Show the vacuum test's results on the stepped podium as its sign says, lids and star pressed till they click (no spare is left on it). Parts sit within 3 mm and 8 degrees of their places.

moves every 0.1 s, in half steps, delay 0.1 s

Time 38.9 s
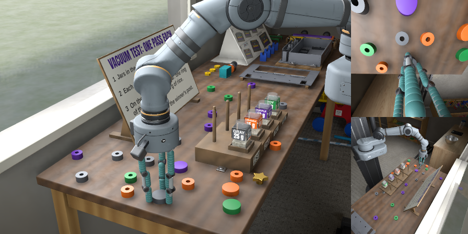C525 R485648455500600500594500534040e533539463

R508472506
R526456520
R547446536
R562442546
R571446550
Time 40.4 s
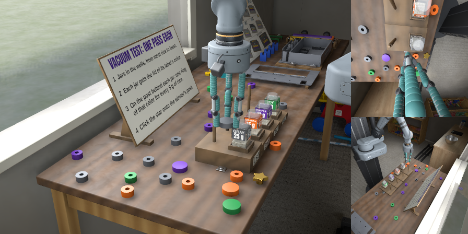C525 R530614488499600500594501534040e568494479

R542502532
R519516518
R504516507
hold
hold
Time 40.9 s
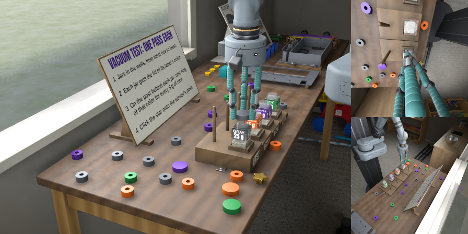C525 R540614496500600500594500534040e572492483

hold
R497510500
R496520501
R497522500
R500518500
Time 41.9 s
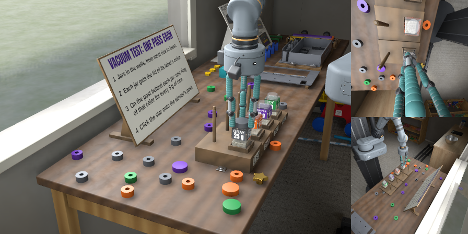C525 R540619496500600500594500534040e568495485

hold
R500512500
R500502500500502500513
R500500500
hold
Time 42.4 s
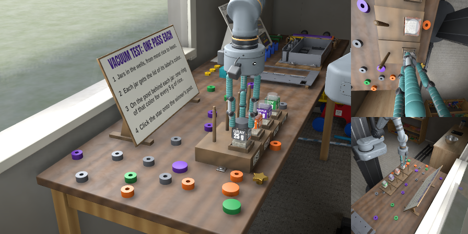C525 R539619496500600500594500533041e568494485

hold
R498496501
R498482501
R499466498500498500500
R497458481500496500500
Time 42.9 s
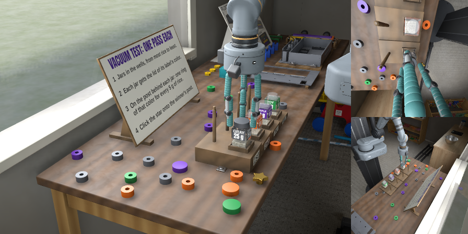C525 R539618496500600500594500533054e569494484

R490462461500494500500
R479484433500490500500
R471510413500486500500
R471530406500484500500
R472542408500484500500e453524456
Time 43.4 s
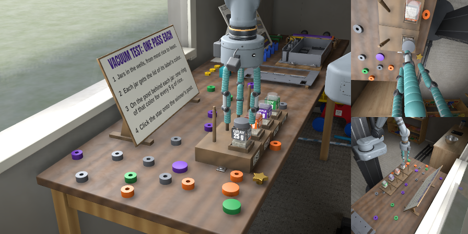C525 R535612483500600500592500540053e572491475

R475558418500484500500
R477574432498484501500
R485588449497484503500
R489590467497484503500
R494574487498490501500
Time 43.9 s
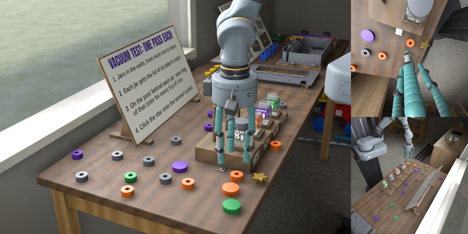C525 R529629462501600501584499554053e558503464

R497550497
R499524498
hold
hold
hold
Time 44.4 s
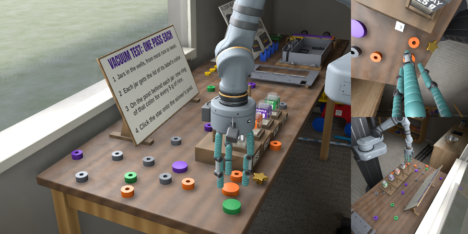C525 R529641460500600500582500558053e551512462

R498514501
R498528501
R498534501
R498528501
R500516500
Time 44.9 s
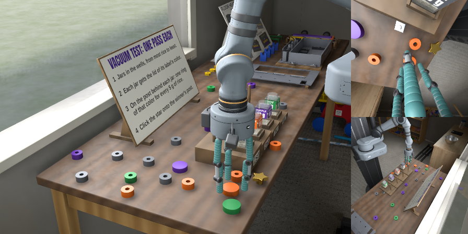C525 R528645460500600500582500557054e548515462

hold
R500500500
R498500501500498500478
hold
R500500500
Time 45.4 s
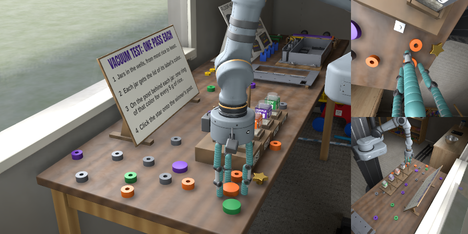C525 R528647461500600500582500558053e547517462

hold
hold
hold
hold
hold
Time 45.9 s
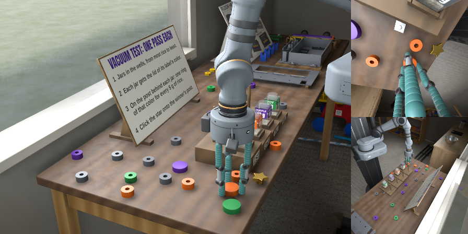C525 R528648461500600500581500558041e547517462

R500496500
R500482500
R501464502
R504434505
R506410513
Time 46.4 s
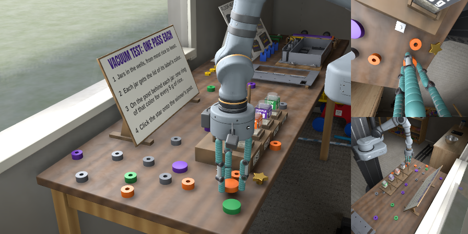C525 R528643461500600500581500558040e549514462

R513402526
R517406541
R523418557
R529432573
R534450587
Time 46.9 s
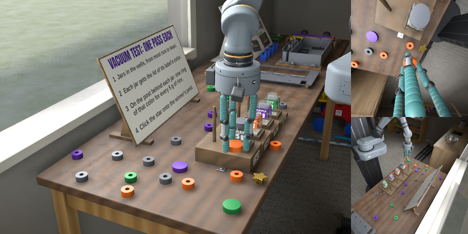C525 R532619469499600500581501558040e564495469

R538466595
R539482599
R540492600
R540498600
R540502600e515502548
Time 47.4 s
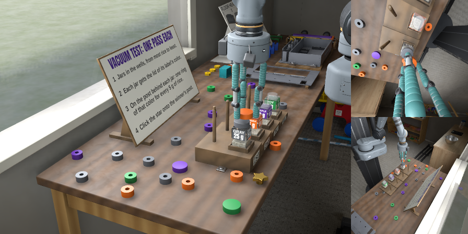C525 R542611494499600500581501558040e573487484

R538512597e510514545
R537520587
R525526558
R511528530
R504518510
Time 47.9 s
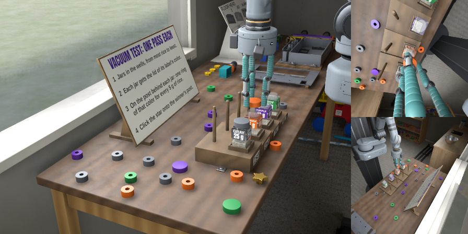C525 R551614517500600499581501558040e574489498

hold
hold
hold
R498510501
R497520500
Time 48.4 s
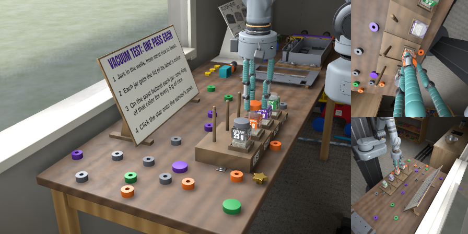C525 R552616518500600500581500558040e573490500

R499522498
R500520500
R500518500
R500518500
R500518500
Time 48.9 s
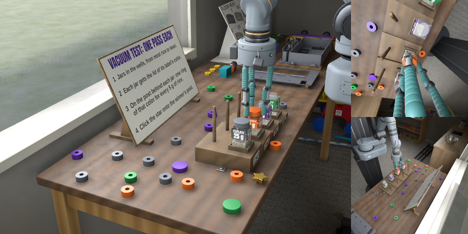C525 R551622518500600500581500558040e570493503

R500524500
hold
hold
R500512500
R500502500499500498512
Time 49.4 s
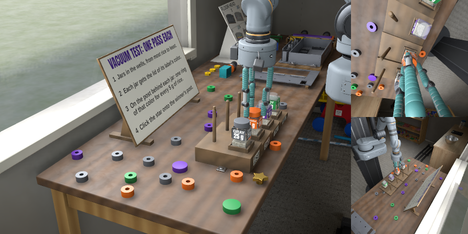C525 R551622518500600500581500558040e569494503

R500500500
hold
hold
R500496500
R500480500
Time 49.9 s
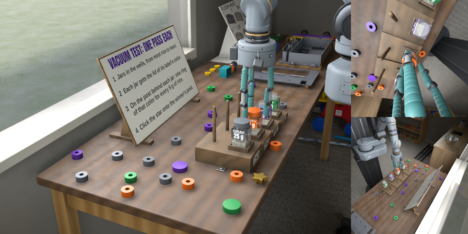C525 R551622518500600500581500558053e569494503

R496460498
R477442486500502500500
R452434473500506500500
R427448460500510500500
R411466450500510500500
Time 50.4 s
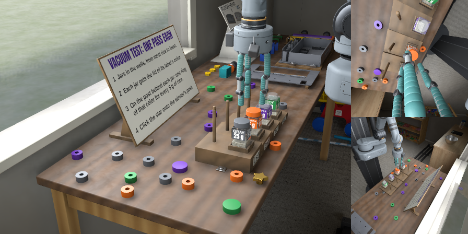C525 R546610515500600500583500556053e574488495

R401480446498510501500
R399490443498512501500
R399502443498512501500
R401514446498510501500
R407534449498510501500
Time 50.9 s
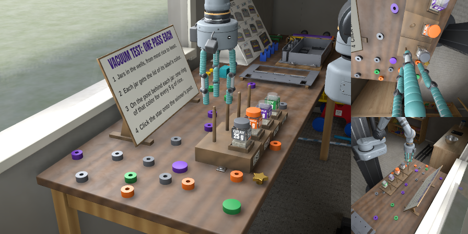C525 R521605501501600501588499547053e563492487

R414556453500512503500
R430578463498512504500e436570485
R446594473498512504500
R464604481500510503500
R478606490500510503500
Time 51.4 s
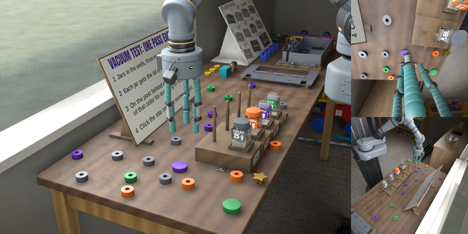C525 R501621490501600500593499538053e545509483

R487586498
R496558501
R498528501
hold
hold
